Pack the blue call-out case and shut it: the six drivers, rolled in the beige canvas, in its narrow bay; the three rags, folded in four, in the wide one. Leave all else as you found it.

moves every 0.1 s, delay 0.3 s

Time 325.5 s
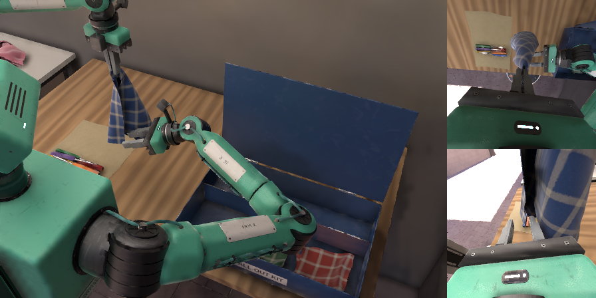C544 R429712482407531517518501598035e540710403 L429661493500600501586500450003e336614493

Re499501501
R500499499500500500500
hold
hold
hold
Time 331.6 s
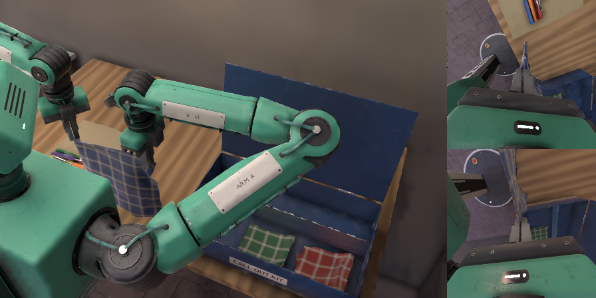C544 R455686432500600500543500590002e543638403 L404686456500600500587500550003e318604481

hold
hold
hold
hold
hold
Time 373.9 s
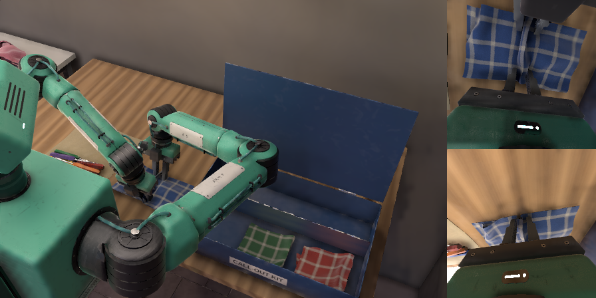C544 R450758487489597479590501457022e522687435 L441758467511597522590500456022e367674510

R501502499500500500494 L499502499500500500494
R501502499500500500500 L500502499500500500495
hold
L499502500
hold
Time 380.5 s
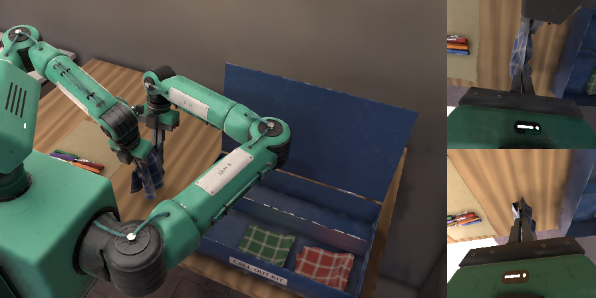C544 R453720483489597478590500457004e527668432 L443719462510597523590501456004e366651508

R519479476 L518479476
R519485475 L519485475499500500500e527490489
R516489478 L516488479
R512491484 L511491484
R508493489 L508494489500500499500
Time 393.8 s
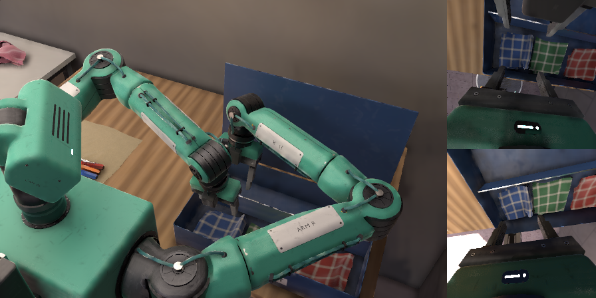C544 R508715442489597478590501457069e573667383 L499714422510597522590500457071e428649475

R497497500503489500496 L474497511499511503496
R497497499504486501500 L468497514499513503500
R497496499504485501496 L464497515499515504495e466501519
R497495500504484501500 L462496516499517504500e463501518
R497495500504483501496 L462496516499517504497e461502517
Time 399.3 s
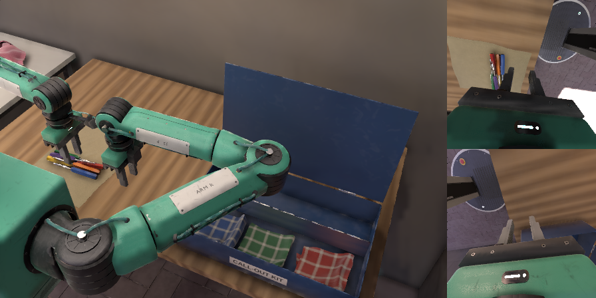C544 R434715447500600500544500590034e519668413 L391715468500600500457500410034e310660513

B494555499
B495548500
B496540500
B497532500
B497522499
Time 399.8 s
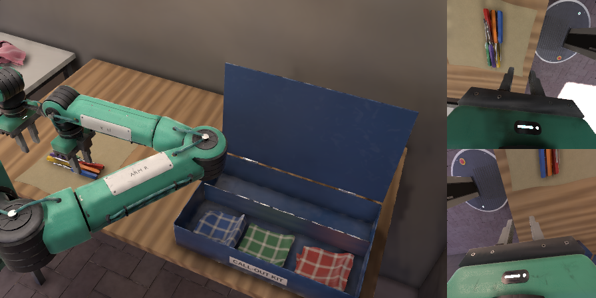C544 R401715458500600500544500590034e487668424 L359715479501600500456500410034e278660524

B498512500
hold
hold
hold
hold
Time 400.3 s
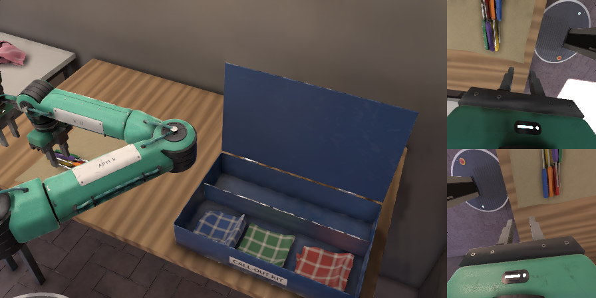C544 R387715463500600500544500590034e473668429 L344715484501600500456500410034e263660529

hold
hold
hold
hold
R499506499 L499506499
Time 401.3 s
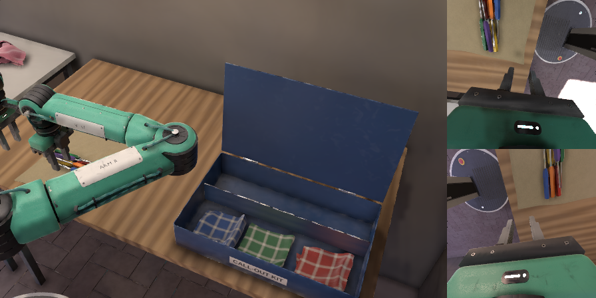C544 R387720463500600500544500590034e473670430 L344720484500600500456500410034e263662529

R497537499 L498537500
R498537500 L499537500e500521499
R498537500 L499537500501499500500
R498536499501499500500 L498536500
R498529499 L498529500
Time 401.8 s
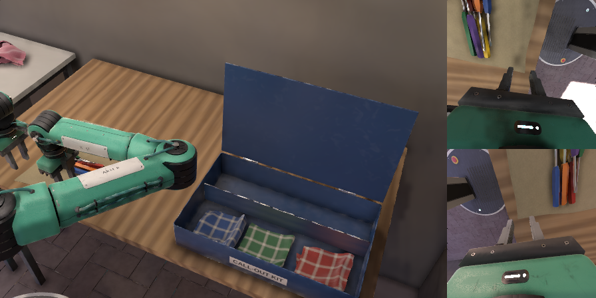C544 R386741463500600500544500590034e472683430 L344741484500600499456499410037e263675529

R498519500e499510499 L499519500
R499509500 L500509499
hold
hold
hold
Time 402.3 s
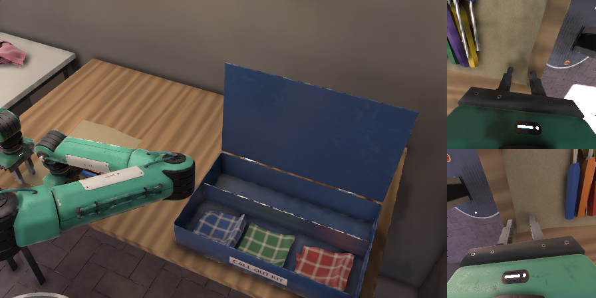C544 R385757464500600500543500590034e470692429 L343757485500600500457500410037e263684529

R500499500502500499500 L499499500502500499500
R500500501505500498500 L499500500505500498500
R500501501506500498500 L500501499506500498500
R500501500 L500501499
R500502500 L500501500
R500502500 L500502500
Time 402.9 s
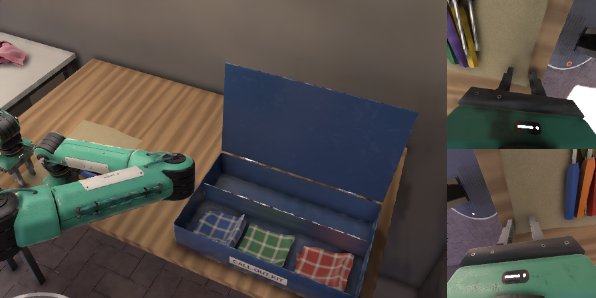C544 R385757464502600504543496590034e470693429 L343757485502600503457504410037e263685528

R500501501500500499490 L500501500500500500488
R502500503 L501501502
R502500504500500500480 L502501505500500499481
R502500505 L503500508
R502499505500500500488 L503500507501500500493
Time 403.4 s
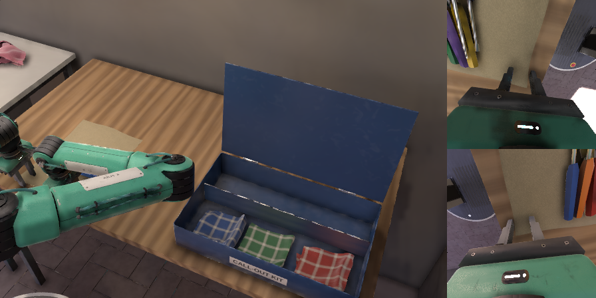C544 R385759464503600506543493590032e470693429 L343758485503600506457507410032e263686528

R503499505 L503500506501500500494
R502499504 L502500503501500500495
R501500502
R500501500 L500501500
hold
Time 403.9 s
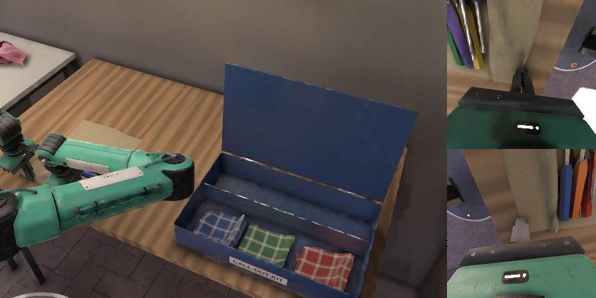C544 R386759467503600506543493590000e470693429 L345759488503600506457507410004e263685528

hold
hold
R500500499499500501510
R500498500498500501500
R499496500497500501500
R499493500496500502510
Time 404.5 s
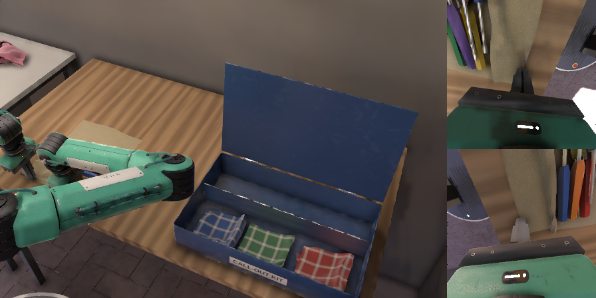C544 R387759468503600506543493590000e470693429 L345759488503600506457507410003e263685528

R501493502497500502500
R502495504498500501511
R503497507
R504499509
R503501506
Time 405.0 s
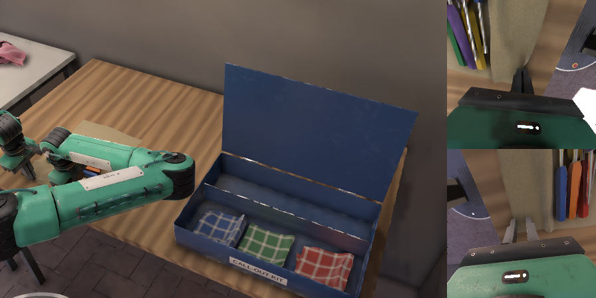C544 R387757469500600501543499590029e470692429 L345759488503600506457507410003e263685528

R501502502
R500502500
hold
hold
hold
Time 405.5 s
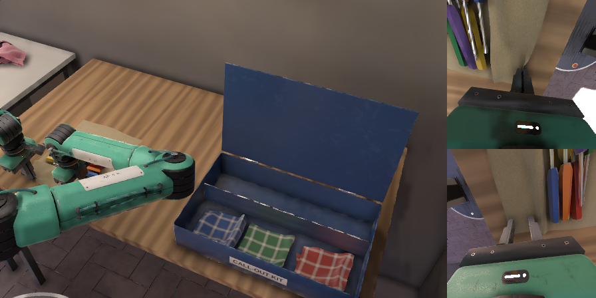C544 R389758472500600500543500590031e470692429 L345759488503600506457507410003e263685528

hold
R499501499
R500502499
R500502500
R500502500
R500503500
R499503499500501500490
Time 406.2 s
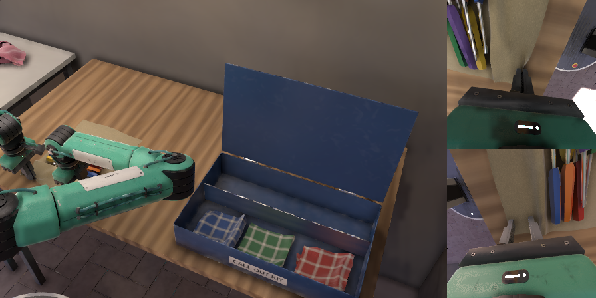C544 R389759472500600500543500590031e470692429 L345759488503600506457507410003e263685528

R499502497
R499502496501500500490
R498502495
R498502496500500500494
R498502495500500500494
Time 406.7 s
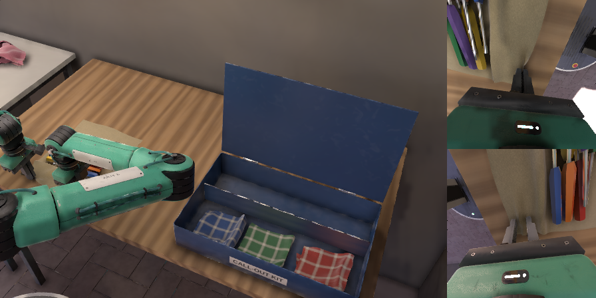C544 R388759471500600500544501590013e470692429 L345759488503600507457507410003e263685528

R498502496
hold
R499502497
R499502497499500500490
hold
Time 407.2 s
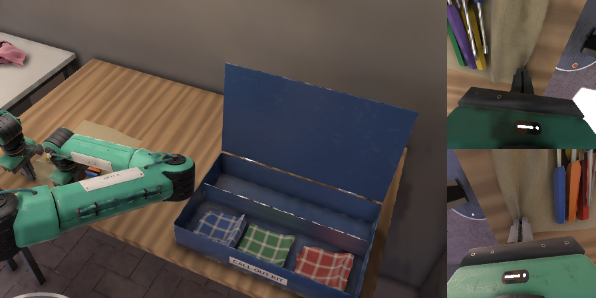C544 R387759470499600501544500590005e470693428 L345759488503600506457507410003e263685528

R500502499
hold
hold
R500499499 L500498500499500500500
R500495499 L500494500
R501490501 L500488501498500501500
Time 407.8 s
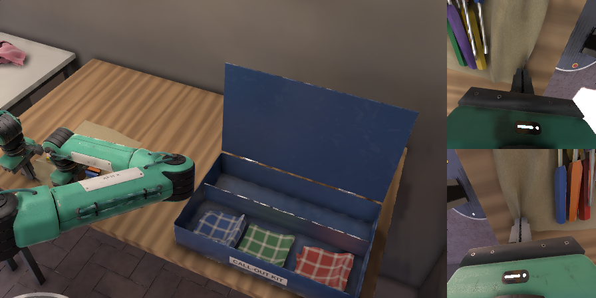C544 R387759469499600500544500590002e470693429 L345759488503600507457507410003e263685528

R502486502501499499500 L500484502498500501500
R502484503 L502482504497500501500
R503483506 L503480506496500502500
R504484508498500501500 L503480508496500502500
R504485508496500502500 L504482509495500502500
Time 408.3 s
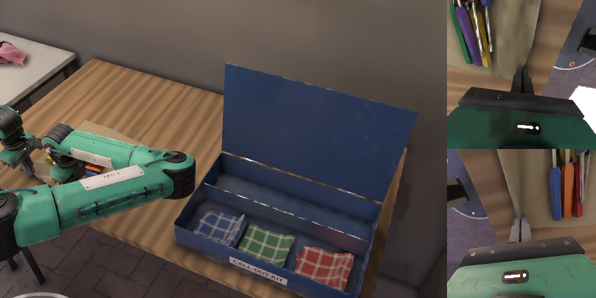C544 R388755470500600500543500590002e470691429 L345754489502600503457504410003e262683529

R505485510495500502500 L505483510494500503500
R506486513494500502500 L506483513493500503500
R506490514493500503500 L507488514493500503500
R506493514493500503500 L507492515494500503500
R506496513493500503500 L507495515493500503500
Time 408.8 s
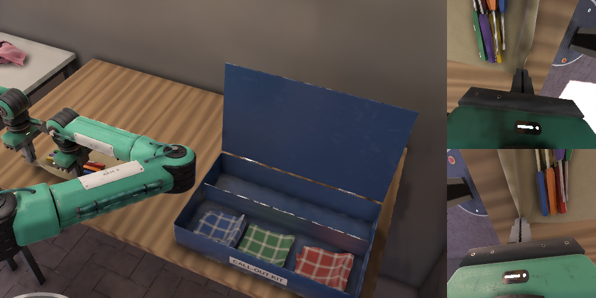C544 R391747476497600494543506590002e471687430 L348744495497600494457493410003e262678529

R506498512493500503500 L507497516493500503500e509500501
R505498512492500503500 L507499516493500504500
R506498513492500504500 L507499516492500504500
R506499513493500504500 L507500516492500503500
R505500512493500503500 L507500516493500503500
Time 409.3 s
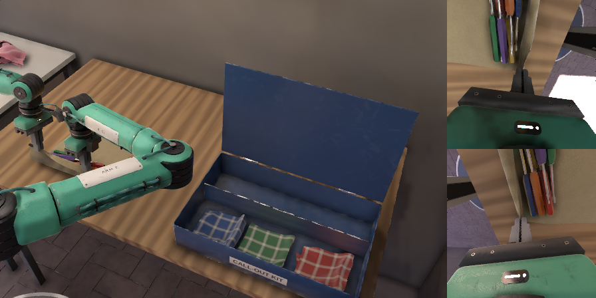C544 R394745483491598481542521588002e469686433 L352742504491598480458478412003e265676530

R505502512492500503500 L507503514493500503500
R506503512492500503500 L506506514492500503500
R506504512492500503500 L506508514492500504500
R506504512493500503500 L506507513493500504500
R505504510493500504500 L506507512493500503500
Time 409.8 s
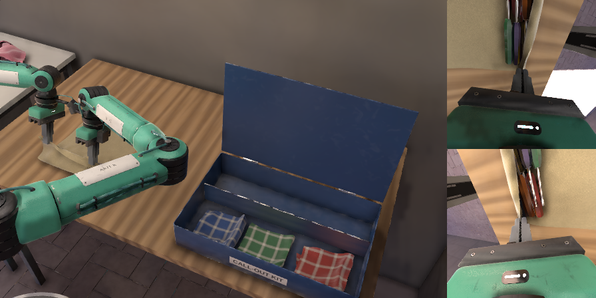C544 R398746491484593466540537584002e465687437 L356743512484593466460463416003e272679530

R504503509493500504500 L505505511493500503500
R503502508493500503500 L504504509493500503500
R503501506494500502500 L503503507495500503500
R502500504496500501500 L502501504496500502500
R502499503497500501500 L501500503497500501500
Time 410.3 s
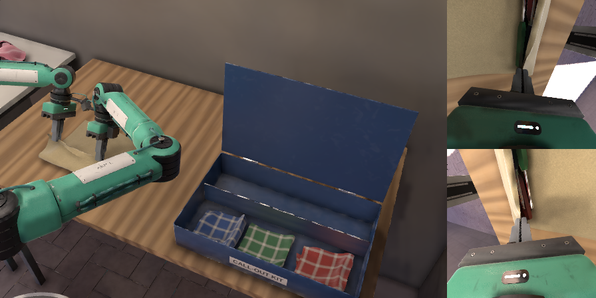C544 R401748497478586454536552578002e460690442 L360747520478585453463448423003e280684529

R501499501
hold
hold
R501498501 L501499502e506498500
R502499504 L502500504
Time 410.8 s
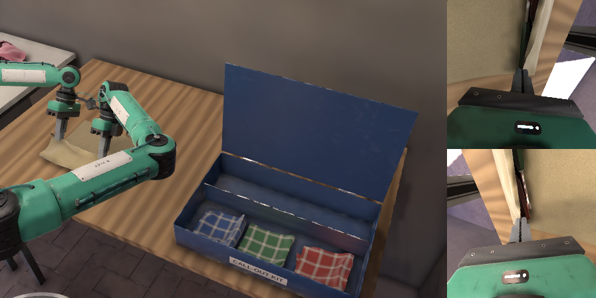C544 R402749499476582448535557574002e457691445 L361749522476582448465443426003e285686529

R503500507 L503501506
R504500508 L502502507500500501500
R504500507498500501500e492498507 L502502506498500501500
R503500505497500501500e491495509 L502502504497500501500
R502500505496500501500e490495509 L502502504497500502500
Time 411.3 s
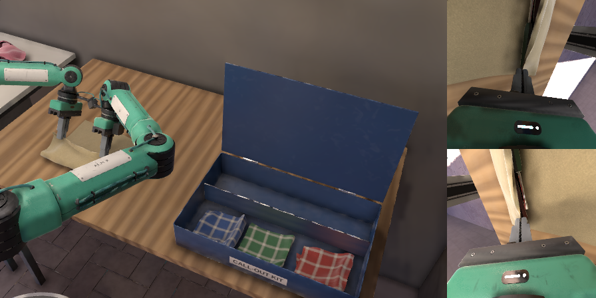C544 R403750502476582448535557574002e456691446 L362749524475582448465443426003e286685529

R502500504496500502500e490497509 L501501503496500502500
R501500503496500502500e490498508 L501502502496500502500
R501501502496500502500 L500502501496500502500
R500501500497500501500e491499508 L500501500497500502500
R500501499497500501500e493497505 L500500499498500501500
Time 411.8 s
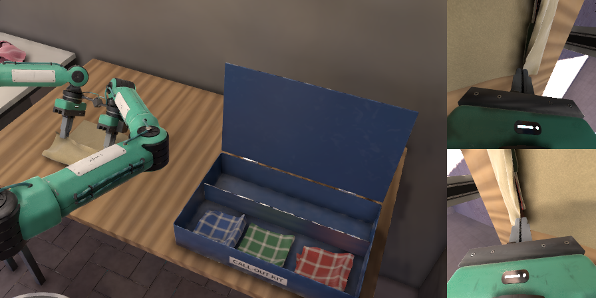C544 R405751505473578443533563570002e453689450 L363751527473578443467437430003e291687528

Re494498505
L499499499
hold
hold
R500501500 L500501500
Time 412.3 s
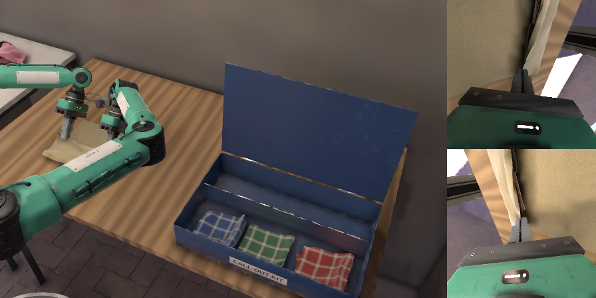C544 R405752506471574440532567567002e450687453 L364752527471575440468433433003e294689527

R501503501 L500503500
R501504501 L499504499
R501504501 L499504499
hold
hold
hold
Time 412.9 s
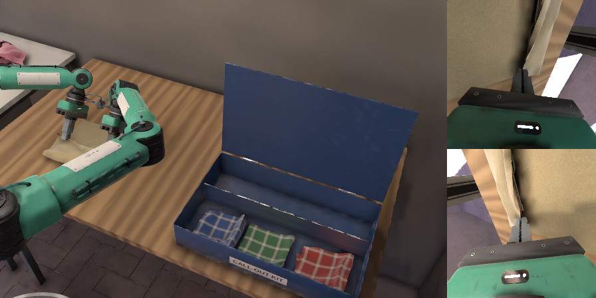C544 R405753506471574440532567567002e449688453 L364754528472575440468433433003e295690527

R500498499500500500516 L500498500500500500516
hold
hold
L499499498
hold
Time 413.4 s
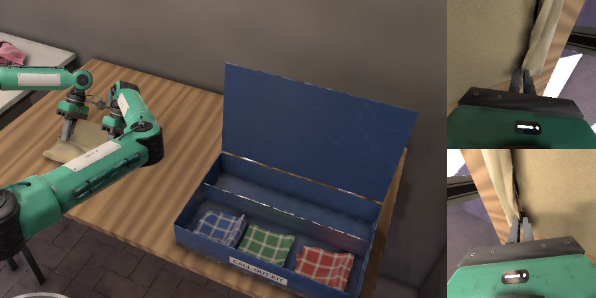C544 R405754506471574440532567567017e449688454 L364755528472575440468433433018e295690526

hold
hold
R501500502 L501499503
R503502507 L503500507
R505503511 L505501510
R506501512501500499500 L506500512
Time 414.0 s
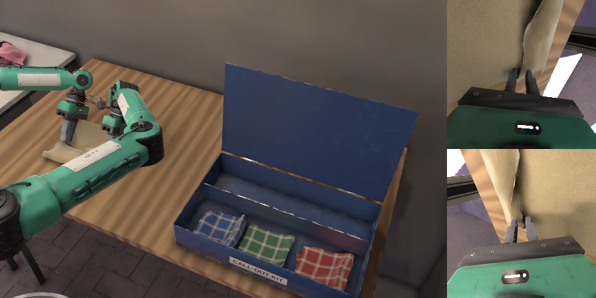C544 R405754506471574439532567567018e449688454 L363755528472575440468433433019e295690526

R507498514505500498500 L507497514504500498500
R507495515509500496503 L507495514509500496503
R506492513510500495500 L506492513510500496500
R505491511510500496500 L506490511510500496503
R505491509510500496500 L506490509510500495500e498487503
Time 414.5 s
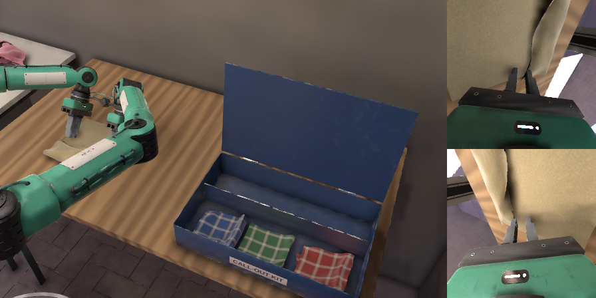C544 R408755513472576442533565569018e444688457 L367755534472576441467435432019e300690525

R505491508510500495504 L505490508510500495500e495488503
R504490506510500495500 L504490507510500496500
R504490506509500496500 L503490506510500496504
R504490506510500496500 L504490506510500496500
R504492506510500496504 L504491506510500495500
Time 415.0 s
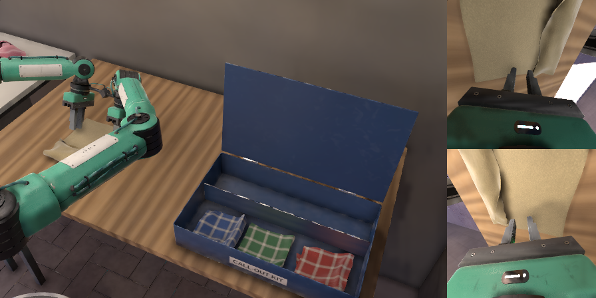C544 R412752519480588457538548580025e448682455 L370751540480588456462452421024e297683527

R504493506510500496500 L504492506509500495500
R504493506510500496500 L504494506509500496504
R504495506509500496500 L503496507510500496500
R504497507509500495503 L504497507510500496500
R504498507510501495500 L504498508510500495500
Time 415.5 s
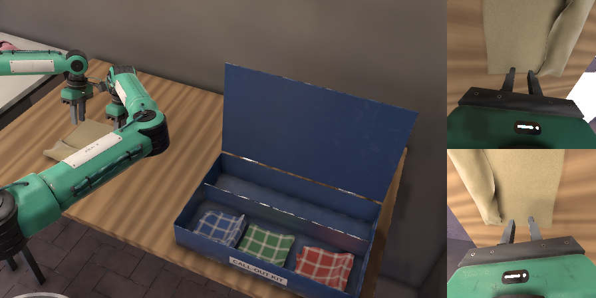C544 R414748523488596474541529587029e453677452 L373747544488596473459470414028e292679529

R504498507510500496500 L504498508509500495500
R504498506508500497500 L504498507508500496500e498497500
R504498505507500497500 L504498505507500497503e500497500
R503499503506500497500 L503499504506500498500e501499500
R502499502504500498503 L501500502504500499500
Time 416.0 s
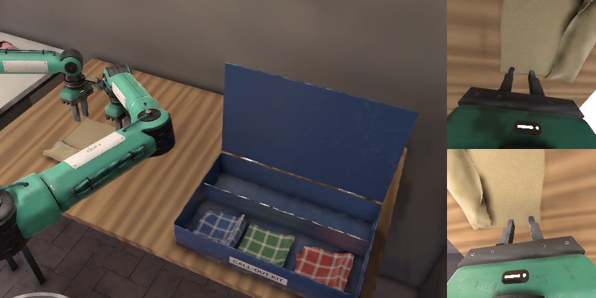C544 R417747527496600491543510590032e457674448 L375747549496599491457490410032e288677529

L500497501502500499500
hold
R499499499 L500498499
hold
hold
